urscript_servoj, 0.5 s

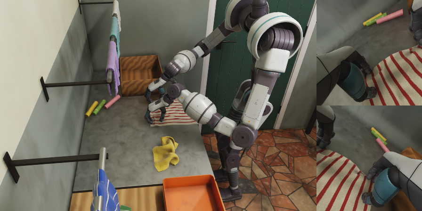R joints 26 40 -47 117 10 -75 55, 551 -142 826, 0 -1 -100, 100 0 0, 41, tips 22 27 153, 30 88 154, 6 88 154. L joints 19 21 -38 112 0 -81 43, 563 54 821, 0 0 -100, -100 -1 0, 40, tips 21 -28 153, 29 -89 154, 6 -88 154. Torso joints 566. Base. Camera 666 1351 1913, -7 -79 -60, -100 10 -1
servoj([0.4473, 0.6996, -0.8225, 2.0398, 0.1821, -1.3067, 0.9641]) # right
rq_move(168) # right
set_thumb([0.022, 0.027, 0.153]) # right
set_index([0.030, 0.088, 0.154]) # right
set_middle([0.006, 0.088, 0.154]) # right
servoj([0.3386, 0.3677, -0.6580, 1.9628, -0.0026, -1.4073, 0.7429]) # left
rq_move(168) # left
set_thumb([0.021, -0.028, 0.153]) # left
set_index([0.029, -0.089, 0.154]) # left
set_middle([0.006, -0.088, 0.154]) # left
set_torso([0.566])
set_base([0.000, 0.000, 0.0000])

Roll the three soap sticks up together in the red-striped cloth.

servoj([0.4464, 0.7028, -0.8389, 2.0253, 0.1651, -1.2827, 0.9790]) # right
rq_move(171) # right
set_thumb([0.022, 0.030, 0.153]) # right
set_index([0.030, 0.087, 0.154]) # right
servoj([0.3388, 0.3671, -0.6581, 1.9594, -0.0015, -1.4058, 0.7427]) # left
set_thumb([0.022, -0.027, 0.153]) # left
set_middle([0.006, -0.088, 0.155]) # left
set_base([0.000, 0.000, 0.0001])
